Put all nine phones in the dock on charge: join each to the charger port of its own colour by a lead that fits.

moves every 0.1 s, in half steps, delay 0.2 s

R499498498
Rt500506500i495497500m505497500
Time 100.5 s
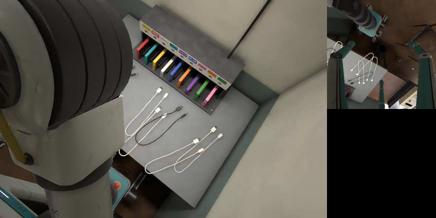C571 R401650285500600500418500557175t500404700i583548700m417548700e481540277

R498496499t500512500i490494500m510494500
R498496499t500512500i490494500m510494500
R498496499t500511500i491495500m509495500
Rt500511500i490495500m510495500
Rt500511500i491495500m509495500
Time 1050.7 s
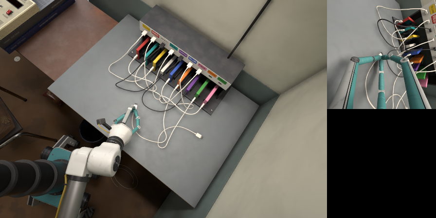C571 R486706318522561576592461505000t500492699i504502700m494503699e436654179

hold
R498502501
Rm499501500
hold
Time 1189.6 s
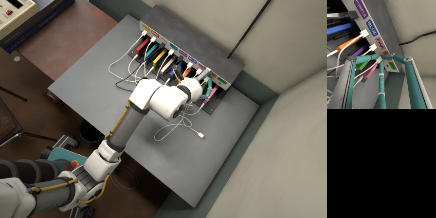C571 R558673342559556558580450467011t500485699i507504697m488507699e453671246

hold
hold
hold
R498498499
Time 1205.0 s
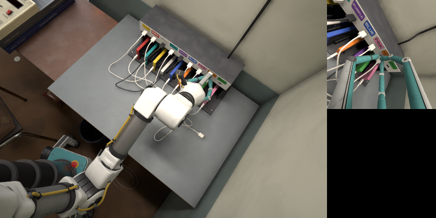C571 R558673341555552565583458463005t500486699i501500695m489507699e453671241

R501498504500502500500i502501501m509489496
R497498505500508500500t500509497i500500501m511488495
R498498507i499500500
R499498504499500498500
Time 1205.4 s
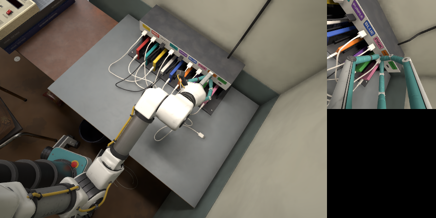C571 R558673342555553565583458463006t500486699i502501695m489507699e454671242

hold
hold
hold
hold
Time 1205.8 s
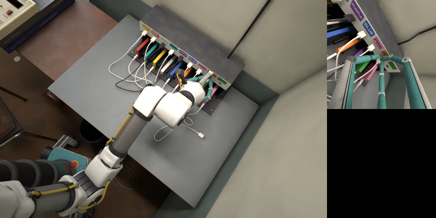C571 R559672342556553564583458463006t500486699i501501695m489507699e453671242

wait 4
R499500502502500499500
R498504501510500493500m511487494
R498508499519500486500
R495512497526500482500
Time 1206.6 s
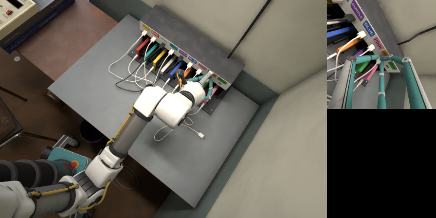C571 R559672342555552565583458463006t500486699i501501695m489507699e454671242

R495514497529500479500
R495514497531500476500
R497514497531500476500
R498510499524500483500
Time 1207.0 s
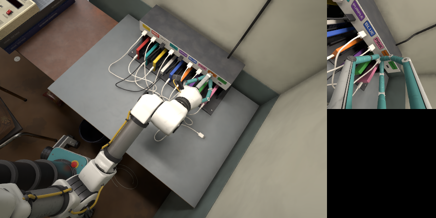C571 R558673342560538571579455458006t500486699i501501695m489507699e444673237

hold
hold
hold
hold
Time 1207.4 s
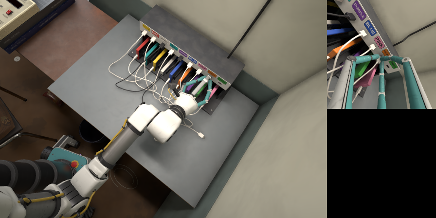C571 R558674341562524574575454452006t500486699i501501695m489507699e440674235

hold
Rm510487495
hold
R502498501500492500500
R506498498500484500500
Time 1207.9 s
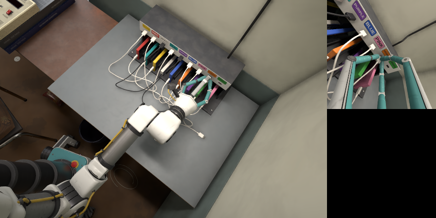C571 R558674341563524574575454452006t500486699i501501695m489507699e440674235

R507498496500478500500
R507498496500476500500
R506496498
hold
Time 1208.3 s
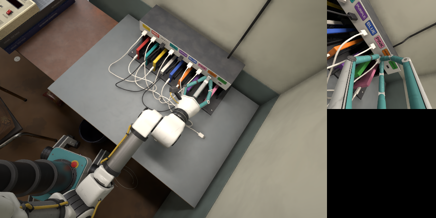C571 R559674341555524580579453459006t500486699i501501695m489507699e449671225

hold
hold
hold
hold
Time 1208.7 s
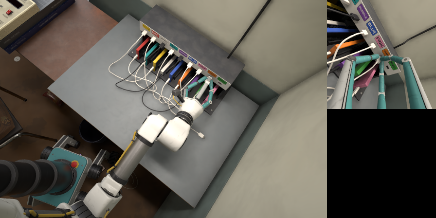C571 R559674341552524582580454463006t500486699i501501695m489507698e454669221

R499498502
R495498506502510499500
R492498509502522499500
R489498512502532499500
R487496512500536500500
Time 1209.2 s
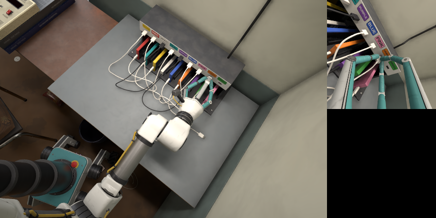C571 R559674341554524581580454461006t500486699i501501695m489507698e449671225

R489496512500534500500
R491498511500526500500
R492500509500518500500t500511497i499499499m514492495
hold
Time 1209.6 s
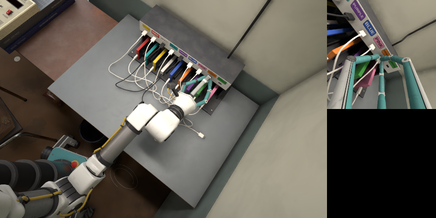C571 R558674341566524572572454449006t500486699i501501695m489507699e436675240

hold
hold
hold
hold
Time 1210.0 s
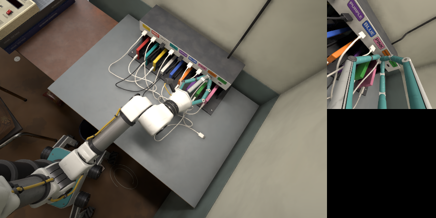C571 R558674342571524566569454444005t500488698i500501694m490510699e429675248

hold
R501496502500498500500
R504494501495492504500
R508490500488486508500
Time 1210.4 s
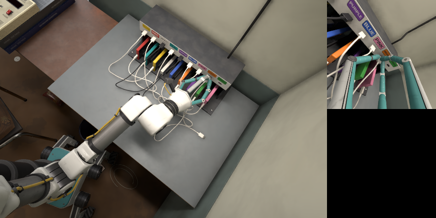C571 R558674342571524566568454443005t500488698i500501694m490510699e429675249

R508488500483482513500e593494441
R508486500481480514500e598490444
Re576490459
hold
